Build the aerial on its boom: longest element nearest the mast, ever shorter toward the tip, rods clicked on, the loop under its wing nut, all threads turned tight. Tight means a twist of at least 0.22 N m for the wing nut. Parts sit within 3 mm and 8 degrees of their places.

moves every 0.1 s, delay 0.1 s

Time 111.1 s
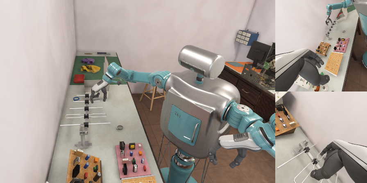C529 R457658505499600500410499456040t515509625i515584625m506544574e502646576 L582621360500600500594500466038t515480624i521427625m504427625e652622362

R524483498500497499500
R513490498
hold
hold
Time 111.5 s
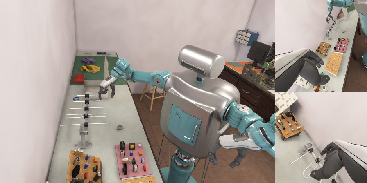C529 R466652504500600500411500453040t515509625i515584625m506544574e501644576 L582621360500600500594500466038t515480624i521427625m504427625e652622362

hold
R500500500
hold
hold
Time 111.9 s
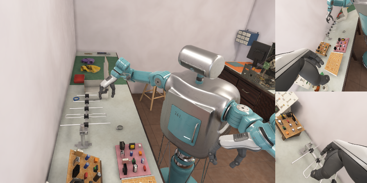C529 R466652504500600500411500453040t515509625i515584625m506544574e501644576 L582621360500600500594500466038t515480624i521427625m504427625e652622362

hold
hold
hold
hold
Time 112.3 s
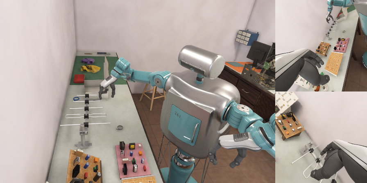C529 R466652504500600500412500453040t515509625i515584625m506544574e501644576 L582621360500600500594500466038t515480624i521427625m504427625e652622362

hold
hold
hold
hold
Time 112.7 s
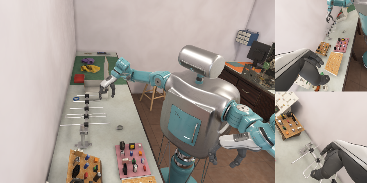C529 R466652504500600500412500453040t515509625i515584625m506544574e501644576 L582621360500600500594500466038t515480624i521427625m504427625e652622362

done
